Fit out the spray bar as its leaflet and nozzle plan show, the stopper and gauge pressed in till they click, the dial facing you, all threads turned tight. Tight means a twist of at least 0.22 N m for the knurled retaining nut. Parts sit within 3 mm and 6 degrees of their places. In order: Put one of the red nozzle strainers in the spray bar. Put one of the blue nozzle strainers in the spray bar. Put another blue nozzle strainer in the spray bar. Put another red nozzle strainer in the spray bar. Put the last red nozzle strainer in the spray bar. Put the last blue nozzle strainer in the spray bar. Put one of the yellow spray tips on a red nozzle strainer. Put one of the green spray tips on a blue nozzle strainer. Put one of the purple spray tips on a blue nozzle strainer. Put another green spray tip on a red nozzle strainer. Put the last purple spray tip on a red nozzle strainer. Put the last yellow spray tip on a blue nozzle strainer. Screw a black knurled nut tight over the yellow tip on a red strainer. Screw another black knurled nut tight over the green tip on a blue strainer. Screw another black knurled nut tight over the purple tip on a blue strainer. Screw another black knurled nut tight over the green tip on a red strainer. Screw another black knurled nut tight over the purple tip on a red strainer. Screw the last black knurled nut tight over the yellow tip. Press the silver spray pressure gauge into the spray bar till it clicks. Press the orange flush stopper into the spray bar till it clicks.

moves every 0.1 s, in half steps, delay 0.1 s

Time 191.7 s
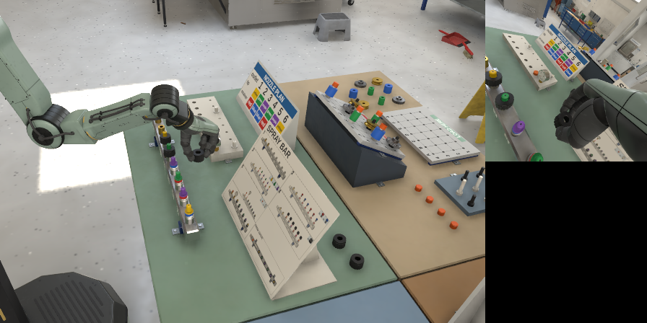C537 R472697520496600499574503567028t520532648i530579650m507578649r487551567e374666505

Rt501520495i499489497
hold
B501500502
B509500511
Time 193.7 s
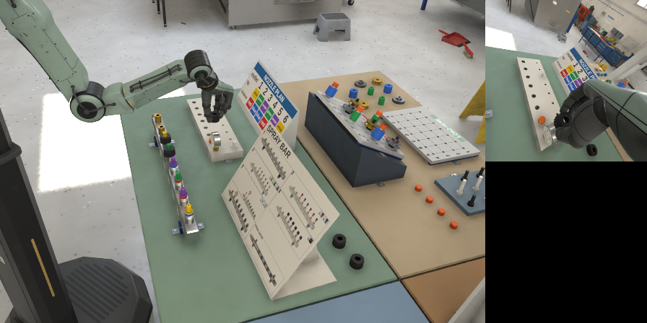C537 R481697576495600498555504584028t519531648i531579650m508578650r487552567e390666539

R460490434501504498500
R453490426501504498500t502523494i498488497m500489496
R450490418501504498500t503526492i498487496m500488495
R448490416t503529491i498485496m499486495
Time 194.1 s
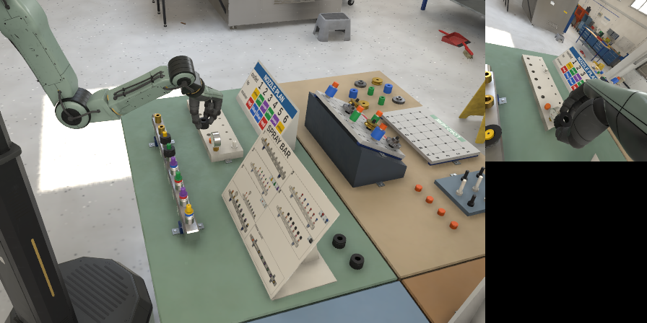C537 R472695561498600499557502582028t519531648i531579650m508578650r487552567e382669535

R447490413500502500500t503530490i498485495m499486494
R447492413500504500500
R447494415500504500500
R451500421498504499500
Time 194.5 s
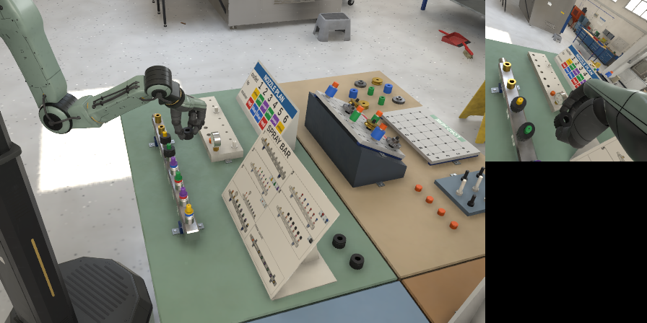C537 R460693542499600500559500580028t520531648i531579650m508578649r487552567e371671531

R456506428
R470518448
R484526472499502502500
R494524489
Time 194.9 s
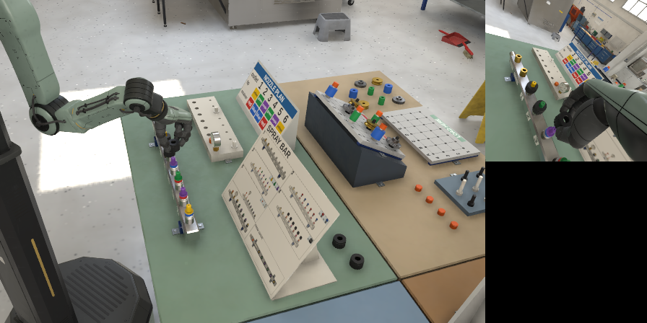C537 R452695528500600500561499579028t520531648i531579650m508578649r487552567e365672530

R499514497t503523494i498488497m500489496
Rt502520494i498489497m500490496
Rt502521494
hold
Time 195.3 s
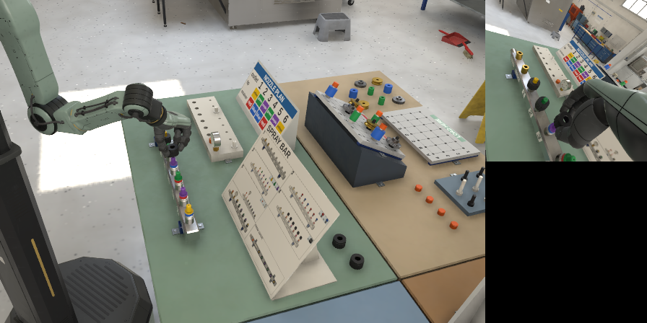C537 R452698528500600500561500579028t520531648i530579650m508578649r487552567e363672531

hold
hold
R501514498498500499500
R502528496
R499534497
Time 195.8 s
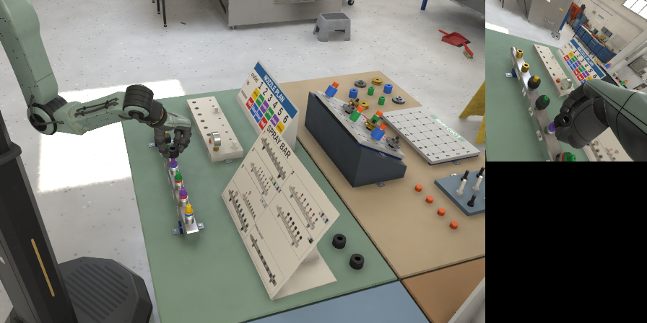C537 R452700527500600499561501579028t520531648i530579650m508578649r487552567e363672531

R498534499
R500528500
R500520500
R500516500
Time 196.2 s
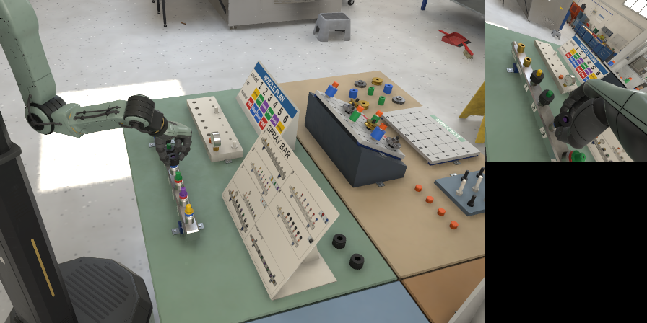C537 R452707527500600499561501579028t520531648i530579650m508578649r487552567e361672532

R500514500
R500514500
R500514500
R500508500
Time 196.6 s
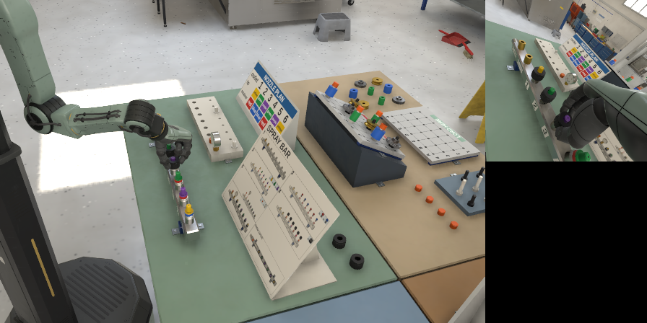C537 R452710527500600499561501579028t520531648i530579650m508578649r487552567e360672532

Rt501522494
Rt501525492i498486496m500488495
Rt501528491i498485496m500487495
R501502498499504502500t502531490i498483495m500485494
R501502498499528502500t502532489m499485494
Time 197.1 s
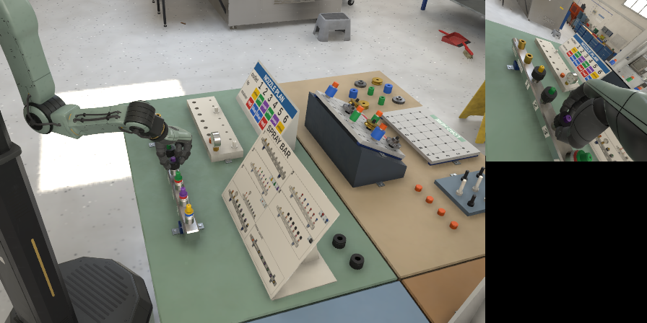C537 R452710527500600499561500579028t520531648i530579650m508578649r487552567e360672532

R499502497498554499500
R499502497498566499500
R501502498500568500500
R501502498500568500500t501524492i498487496m500488495
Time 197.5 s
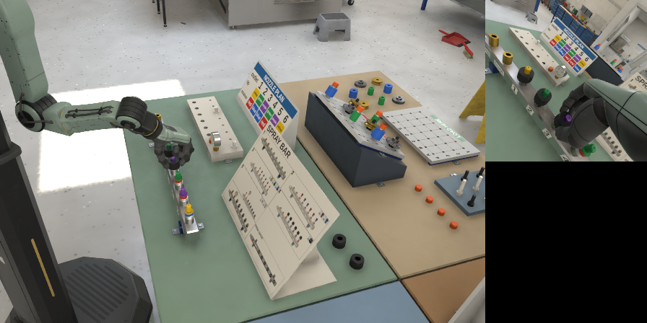C537 R452710527499600499584501554028t520532648i531579650m508578649r487552567e351672536

R501502498498564499500t501509498i499496499m500496499
R499502497498560499500t501500500i500501500m500501500
R499500497498540499500
R499500497500516500500t500500499i500501500m500501500
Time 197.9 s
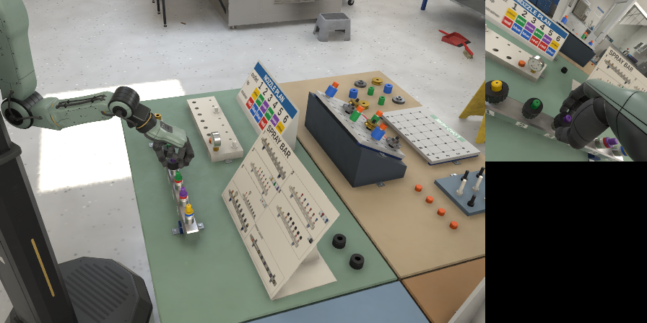C537 R452710527499600500600501509030t520530648i531580650m508579650r487552567e341672538

R501500498500504500500t499500500i500501500
Rt500498500i500503500m500503500
R500498500t499494500i499507500m500507500r500498504
Rt499492500i499508500m500508500r500498506
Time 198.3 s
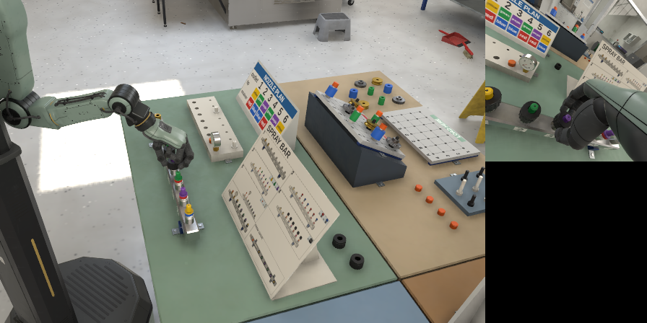C537 R452711527499600500600501502034t520528648i531582650m508580650r487552567e340672537

R512500514t499496500i500504500r500499506
R531504530501500498500r500499507
R542506530t500501500r500499506
R543504516t501505500r500498505
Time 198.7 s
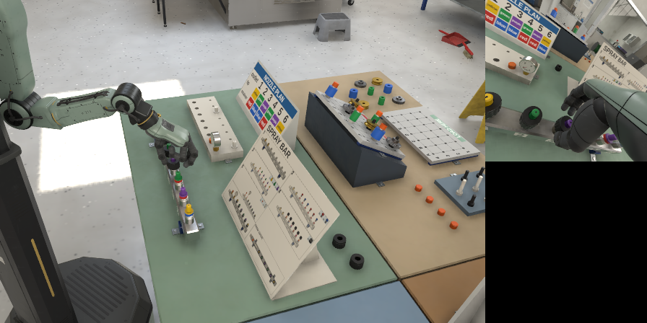C537 R454711530499600500600501502050t518519648i531589650m508588650r487550574e342672536

R545502497t500509500
R543502481t497512500
R531502463t493514499
R512502451t490510499
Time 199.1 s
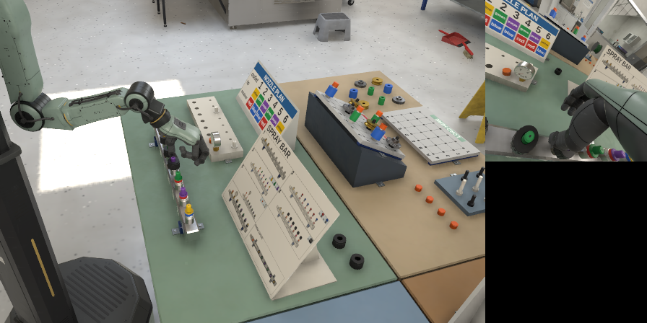C537 R463711532499600500600501501049t528520649i531589650m508588650r487548579e350672535

R487502453t487503499
R467504465t488495500
R457502484t493492501
R457502504t497490501
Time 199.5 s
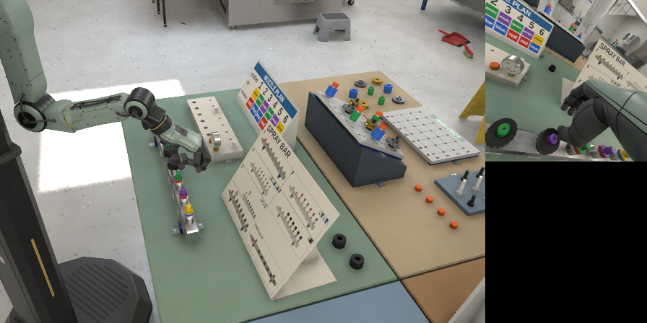C537 R463711522500600500600500501035t516534647i531589650m508588650r487548579e350672535

R469500522t502492501
R480502533t505493501
R494502536t508496501
R509500536t511500501
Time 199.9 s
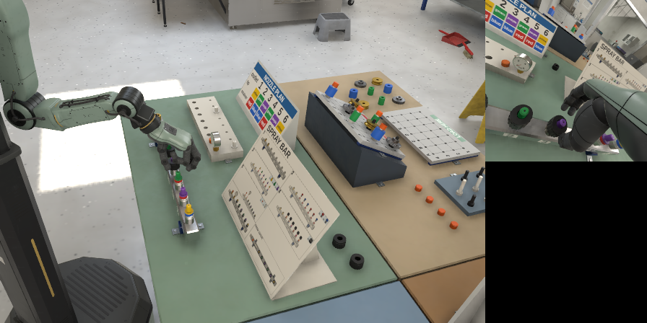C537 R455711526500600500600500502048t510521648i531589650m508588650r487548579e343672537

R526500530t511505500
R539500521t510510500
R544500499t505513499
R542500478t500514499
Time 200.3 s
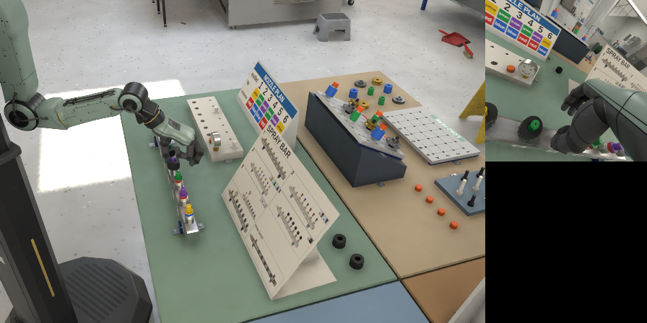C537 R459711532499600500600501502056t523514649i531589650m508588650r487548579e346672535

R526500463t496513499
R508498456
R485500457t491501500
R468502467t489494501
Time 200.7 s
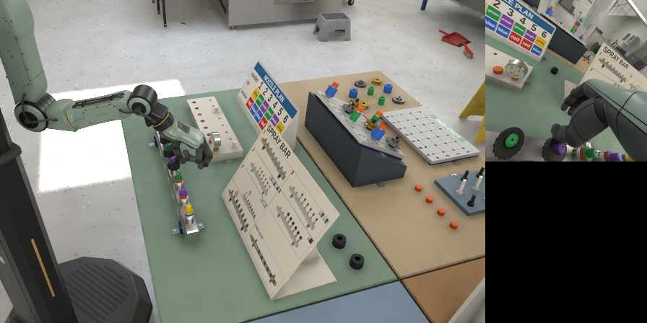C537 R465711527500600500600500501035t530534647i531589650m508588650r487548579e352673535

R458504487t488489501
R455506505t492486502
R464504524t497484502
R478502536t502487502
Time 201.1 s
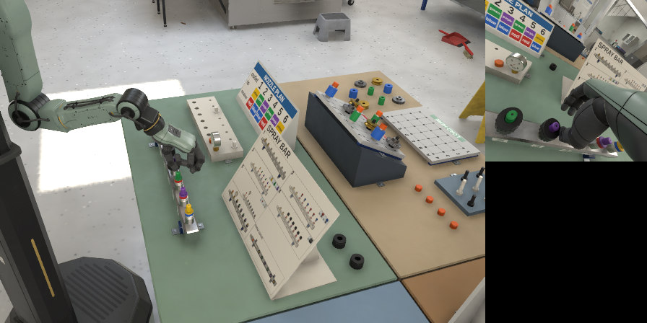C537 R458711522500600500600500501038t513532647i531589650m508588650r487548579e346672536

R496502540t506492501
R513500536t509497501
R528500527t509502501
R540500514t508508500
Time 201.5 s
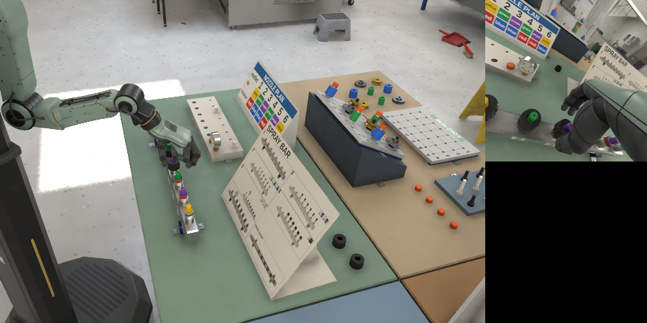C537 R456711530500600500600500502056t513513649i531589650m508588650r487548579e343672536

R543500496t505513500
R540500478t500517499
R525500461t495517499
R507500451t489514498
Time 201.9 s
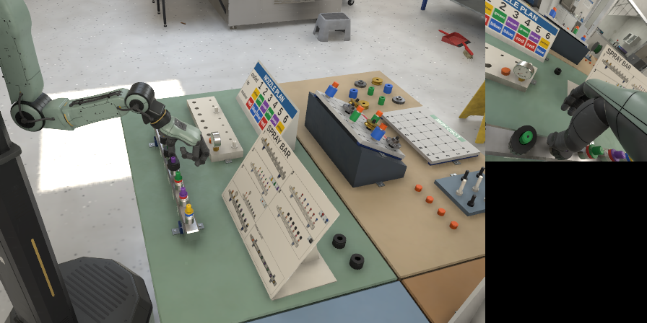C537 R463711531499600500600501501053t532516649i531589650m508588650r487548579e350672535

R484502454t486505499
R466502468t487496500
R456502490t491491501
R459502511t495489502
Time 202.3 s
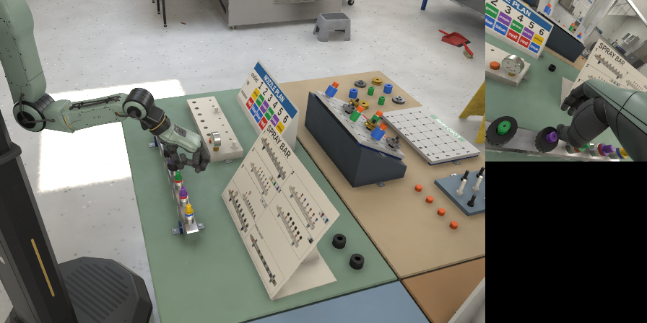C537 R462711522500600500600500501033t519536646i531589650m508588650r487548579e350672535

R470504526t499489502
R481502535t504489502
R480502526t508493502
R475500507t511498501
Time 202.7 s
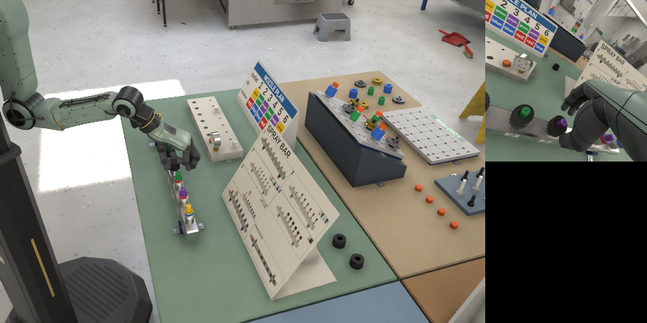C537 R455711526500600500600500502047t509522648i531589650m508588650r487548579e342672537

R479500498t508501500
Rt503503500
R499500497t501503500
Rt500503500
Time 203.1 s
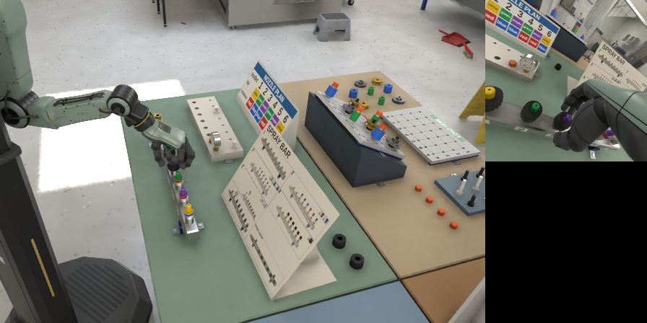C537 R451711527500600500600500502048t520521649i531589650m508588650r487548579e339671538

hold
R500500500500484500500
R500500500500460500500
R500500500500444500500
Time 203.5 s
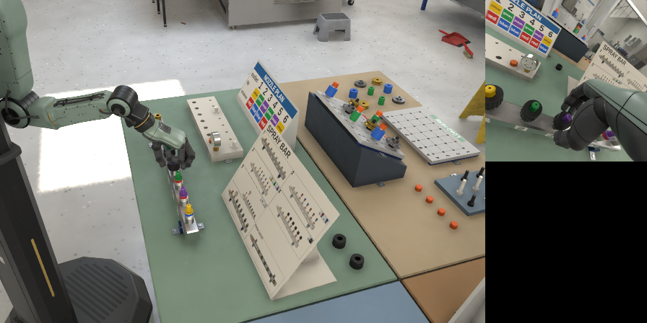C537 R451711527500600500600500507046t520523649i531589650m508588650r487548579e339671538

R500500500500438500500
R500500500500436500500i500499500
R500500500500430500500t500504500i500495500m500497500
R500500500501420503500t500505500i500494500m500495500
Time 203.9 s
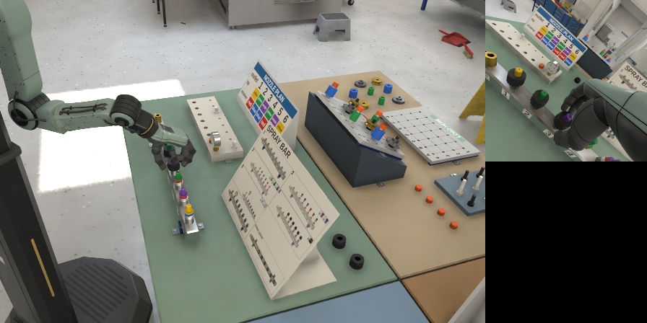C537 R451711527500600499587500550046t520524649i531588650m508588650r487548579e348672537

R501500498501420503500t499505500i500494500
R503500499501428503500t499505500i500494500m500495500
R502500501501448503500t500504500i500499500m500495500
R498498499501474503500t500505500m500495500
